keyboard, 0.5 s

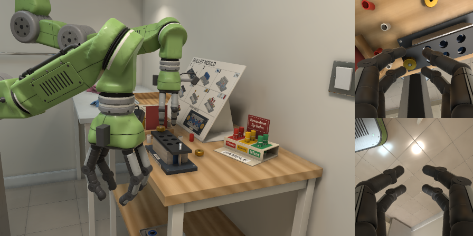R -98 272 480, 0 100 0, 94 0 -33, 28, tips 18 -22 147, 18 22 147, -18 22 147, -18 -22 147. L -20 241 869, 0 100 0, 3 0 -100, 25, tips 18 20 146, 18 -20 146, -18 -21 146, -18 20 147. Base. Camera 346, 1 26 96, 100 -4 0

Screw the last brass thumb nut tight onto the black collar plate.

L> d22 f5 s7 q49 x1
